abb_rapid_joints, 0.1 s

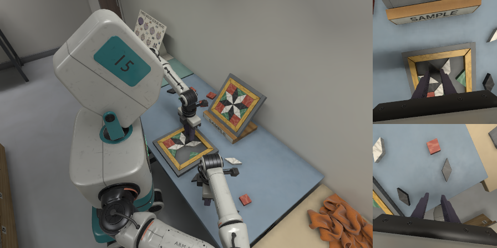R joints 97 42 -98 127 -88 84 104, 341 -141 71, 0 0 -100, -35 -94 0, 40. L joints 102 54 -109 125 91 -79 90, 363 210 53, 0 0 -100, 34 -94 0, 34. Torso joints 360. Camera 178 -481 927, 16 65 -74, 96 -26 -2
T_ROB_R: MoveAbsJ [96.8,42.4,-98.3,127.0,-88.2,84.0,104.5], vmax, fine, tool0;
T_ROB_R: g_MoveTo 39.9;
T_ROB_L: MoveAbsJ [102.5,53.7,-109.1,125.4,90.9,-78.6,90.3], vmax, fine, tool0;
T_ROB_L: g_MoveTo 33.5;
Set_torso [360.1];

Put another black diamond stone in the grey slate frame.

T_ROB_L: MoveAbsJ [102.4,53.5,-109.0,125.2,90.9,-78.6,89.8], vmax, fine, tool0;
T_ROB_L: g_MoveTo 27.7;
